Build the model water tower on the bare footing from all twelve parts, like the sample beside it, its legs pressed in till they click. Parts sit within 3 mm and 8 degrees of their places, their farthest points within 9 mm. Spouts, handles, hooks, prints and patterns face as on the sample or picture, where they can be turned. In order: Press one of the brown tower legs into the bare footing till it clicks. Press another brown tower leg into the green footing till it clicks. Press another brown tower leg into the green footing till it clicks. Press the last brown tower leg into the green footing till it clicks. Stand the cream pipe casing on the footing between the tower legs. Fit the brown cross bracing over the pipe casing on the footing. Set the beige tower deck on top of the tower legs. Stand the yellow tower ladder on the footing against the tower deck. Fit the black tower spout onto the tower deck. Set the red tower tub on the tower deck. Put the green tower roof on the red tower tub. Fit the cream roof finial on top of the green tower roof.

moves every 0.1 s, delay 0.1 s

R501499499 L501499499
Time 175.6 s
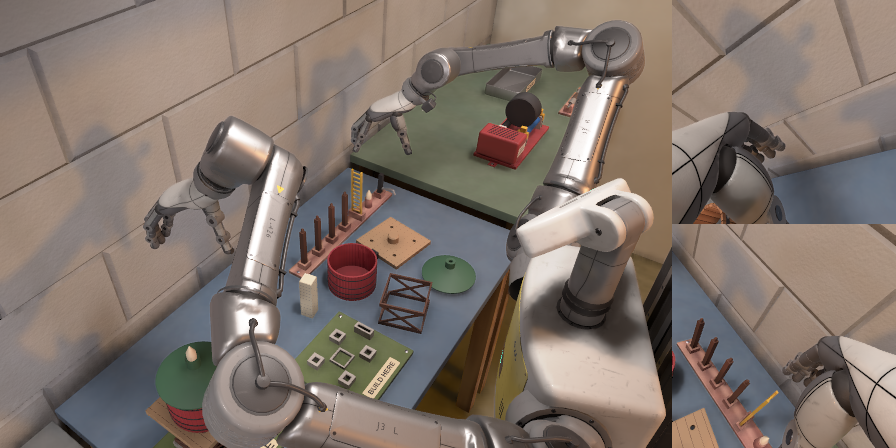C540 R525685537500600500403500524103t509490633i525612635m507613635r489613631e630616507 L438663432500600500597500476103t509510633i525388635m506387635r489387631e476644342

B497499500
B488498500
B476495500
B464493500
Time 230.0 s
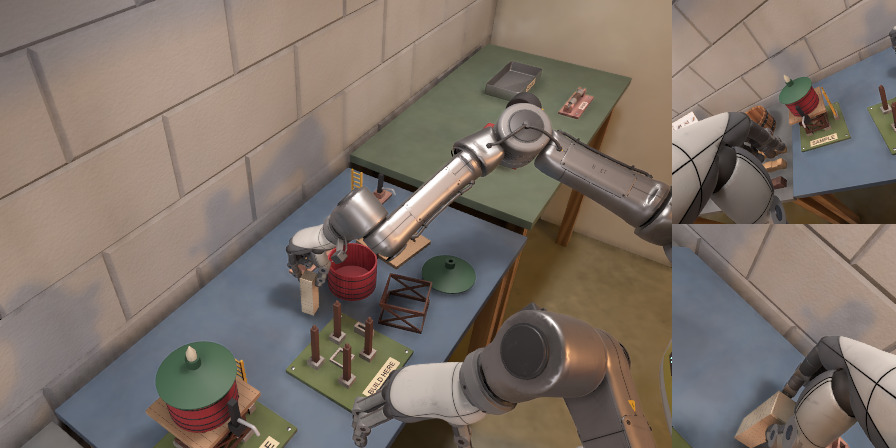C540 R483717462500600500409500540013t515528634i516568636m507547575r489544567e588646488 L523663343500600500597500476103t509510633i525388635m506387635r489387631e580650263

R513451478500503500500t501514497m500500497r500501497e505474486
R513451477500504500500t501514497m500500497r500501497
R514453476500504500500t501514497m500500497r500501497
R516456473500505499500t501514497m500501497r500501498
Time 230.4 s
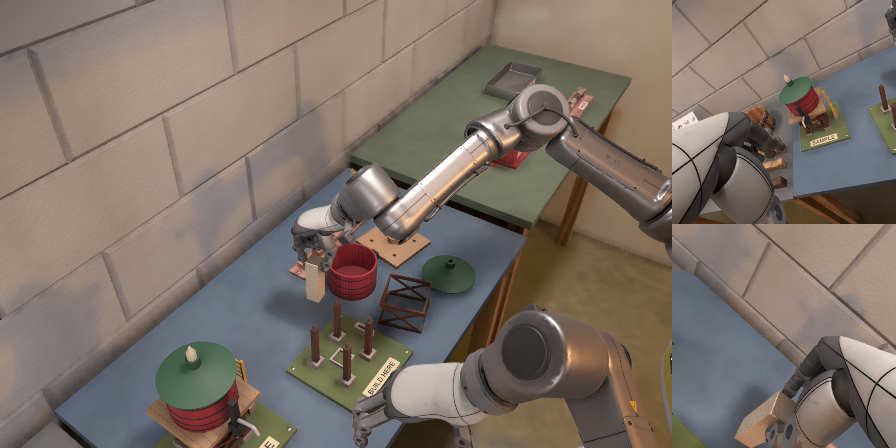C540 R487698454499600500411500545013t515528634i516568636m507547571r489544563e591635484 L523663343500600500597500476103t509510633i525388635m506387635r489387631e580651263

R520469465500506499500t501514497e502479477
R523485458500507500500t501514497r500502499e500482475
R522509461501506500500t501514497e496493479
R518529469500505499500t501514496e491504484
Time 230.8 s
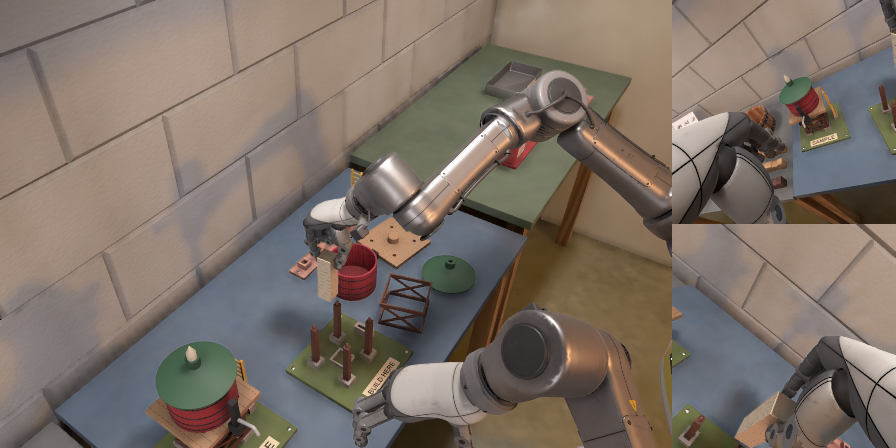C540 R495685440499600500415500552013t515528634i516568636m507548568r489546561e593625476 L523663343500600500597500476103t509510633i525388635m506387635r489387631e580650263

R512543480500504499500t501514496e488513490
R507546488t501514497e486518494
R505543494499501500500t501514497e487519497
R504536497t501514497
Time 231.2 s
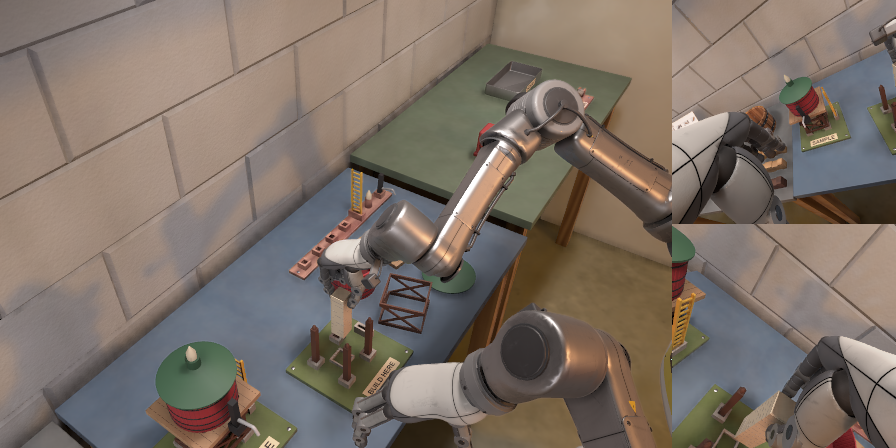C540 R500701430500600501418500557013t515528634i516568636m507548568r489547560e590628472 L523663343500600500597500476103t509510633i525388635m506387635r489387631e580651263

R503529499t501514497
R501522500500500500500t501514497
R501513501t501514497
Rt501514497
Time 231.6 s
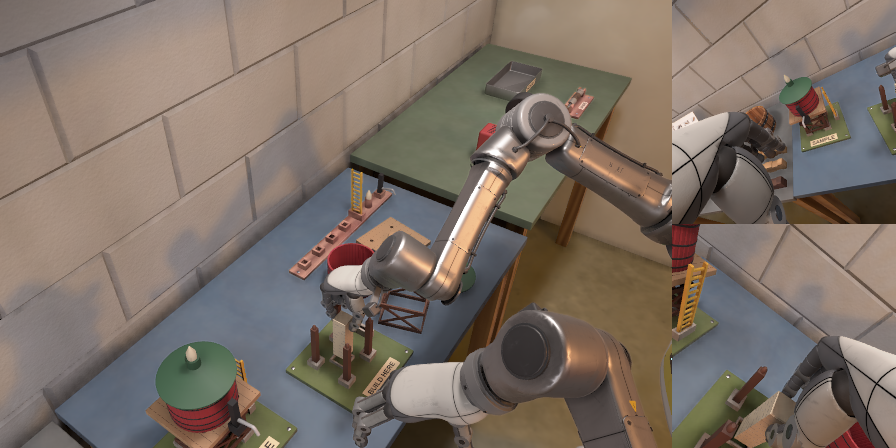C540 R501714429500600500418500557013t515528634i516568636m507548568r489547560e586634472 L523663343500600500597500476103t509510633i525388635m506387635r489387631e580651263

Rt501514496
Rt501514496
R501499501t501514497
R500501501t501514497
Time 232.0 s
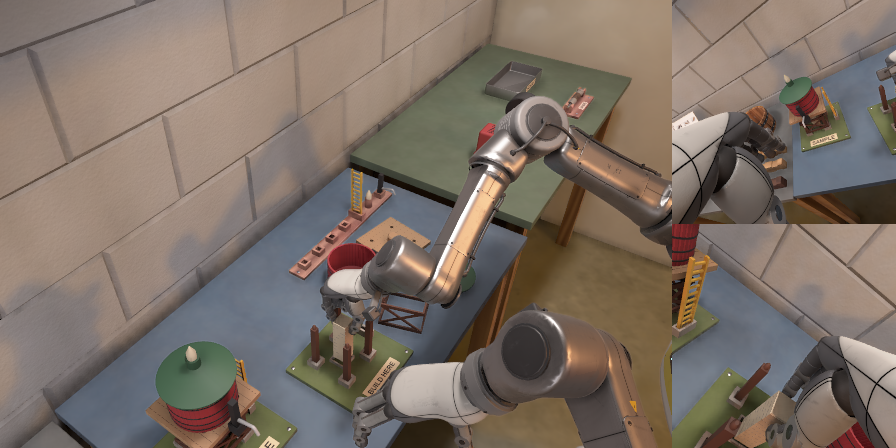C540 R501715429500600500418500557013t515528634i516568636m507548568r489547560e586635472 L523663343500600500597500476103t509510633i525388635m506387635r489387631e580651263

R500503502499501500500t500514497
R500504502t501514497
R501504501t501514497
R501504501t501514497
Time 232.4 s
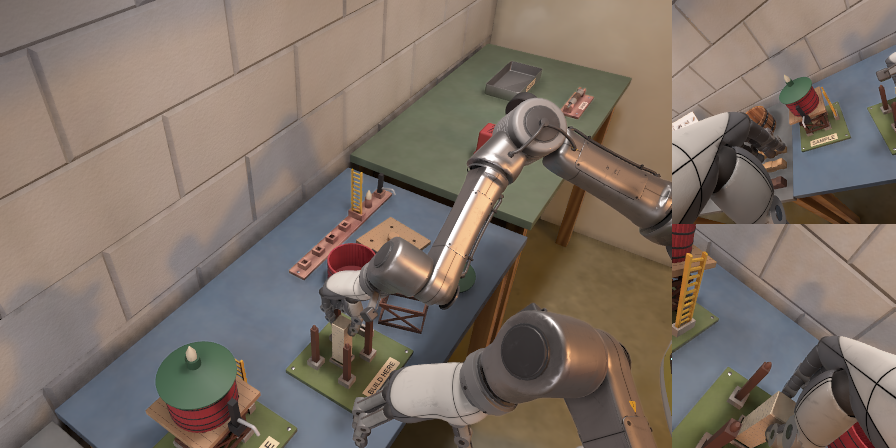C540 R500717429500600499419501558013t515528634i516568636m507548568r489547560e585636472 L523663343500600500597500476103t509510633i525388635m506387635r489387631e580651263

R501504501t500514496
R501503500t500514496
Rt500514497
Rt500514497
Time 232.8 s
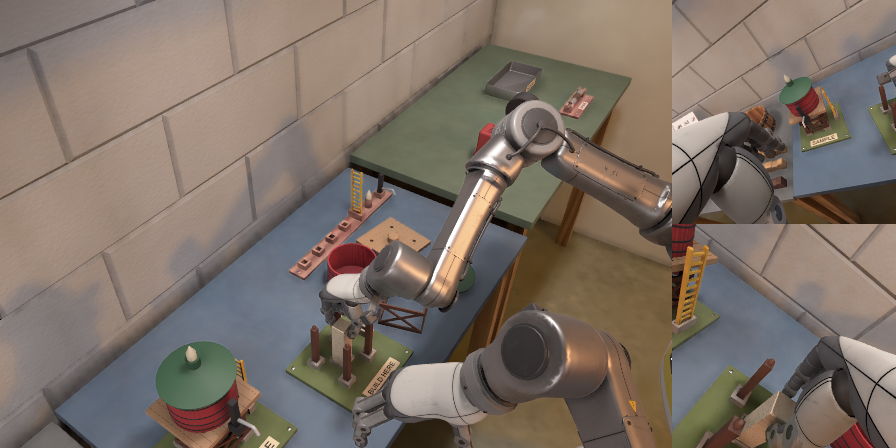C540 R500719429500600499419501558013t515528634i516568636m507548568r489547560e585637472 L523663343500600500597500476103t509510633i525388635m506387635r489387631e580651263

R502499501t500514497
Rt500514496
R501499501t500508498i501492498
Rt500501500i500499500
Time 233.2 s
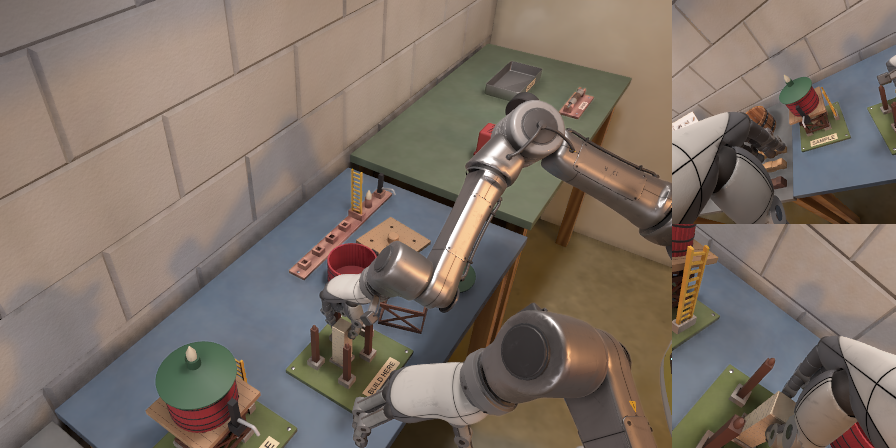C540 R500719429500600499419501558013t515528634i516568636m507548568r489547560e585637472 L523663343500600500597500476103t509510633i525388635m506387635r489387631e580651263

Rt500499500i500501500
hold
Rt500499500i500501500
hold
Rt499496500i499504500
R501497501t499494499i500509499m500500502r500498505
R501492501t499491499i500512499m500499508
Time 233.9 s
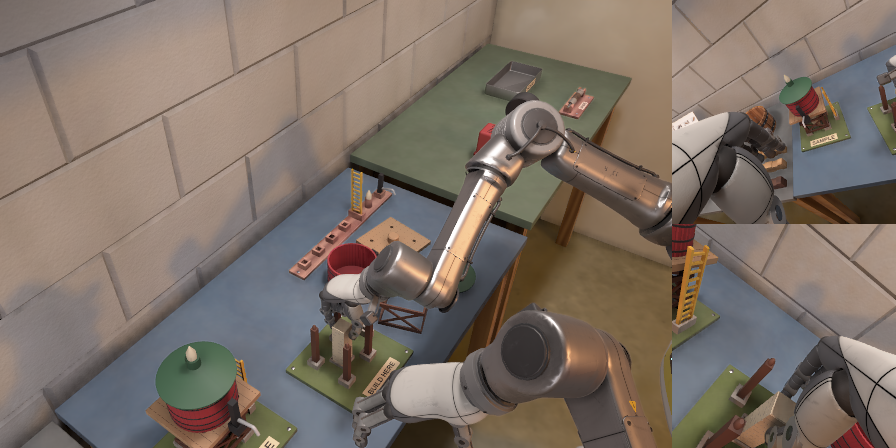C540 R500719429500600499419501558018t514525634i516571636m507548568r489547560e585637472 L523663343500600500597500476103t509510633i525388635m506387635r489387631e580651263

R501484501t499494500m499500506r500499506e502493496
R502477500t499497500m499500507r500499506
R502474500t500501500m500500505r500499505
R501478501m500499505r500499504
